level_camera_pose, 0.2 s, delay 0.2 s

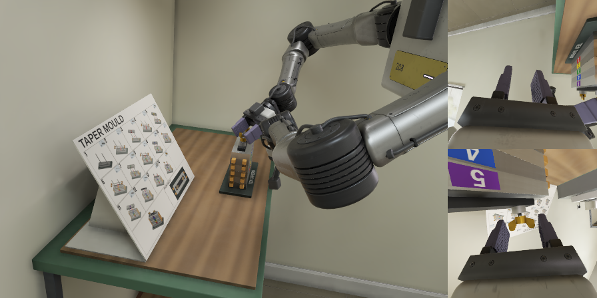R 87 355 990, -69 57 -45, 54 0 -84, 55. L 221 390 850, 40 76 50, -78 0 62, 38. Base. Camera 542, 3 38 92, 100 -8 0
R522589497431557455554500416055 L555597462540576550422500562038 B500500500

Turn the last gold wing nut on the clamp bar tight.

R520585494440570461555500416055
